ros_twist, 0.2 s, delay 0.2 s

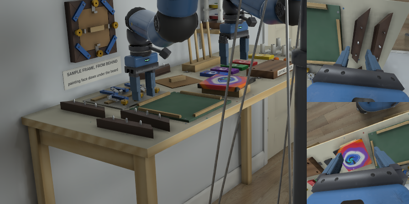R 420 -339 138, 0 1 -100, 0 100 1, 94. L 464 39 92, 0 0 -100, -4 100 0, 48. Base. Camera -670 1001 500, 72 -63 -28, -67 -74 -6

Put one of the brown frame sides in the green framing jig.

right_twist: {linear: {x: 0.035, y: -0.146, z: -0.088}, angular: {x: 0.00, y: 0.00, z: 0.00}}
right_gripper: {position: 0.094}
left_twist: {linear: {x: -0.003, y: 0.002, z: -0.010}, angular: {x: 0.00, y: 0.00, z: 0.00}}
left_gripper: {position: 0.048}
cmd_vel: {linear: {x: 0.000, y: 0.000}, angular: {z: 0.00}}
